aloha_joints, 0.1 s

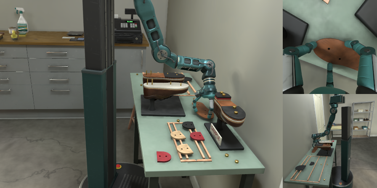R joints -18 15 67 -40 -83 -85, 461 52 33, 0 0 -100, -32 95 0, 88, tips 0 -49 152, 47 27 152, -46 27 153. Torso joints 823. Base. Camera 384 -1273 657, -19 90 -39, 97 22 3
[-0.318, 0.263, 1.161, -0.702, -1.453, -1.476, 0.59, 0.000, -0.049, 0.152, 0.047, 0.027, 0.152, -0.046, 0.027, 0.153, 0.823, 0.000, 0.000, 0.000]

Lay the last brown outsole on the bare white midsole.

[-0.318, 0.257, 1.201, -0.698, -1.479, -1.499, 0.49, 0.000, -0.048, 0.152, 0.036, 0.021, 0.151, -0.036, 0.021, 0.152, 0.823, 0.000, 0.000, 0.000]
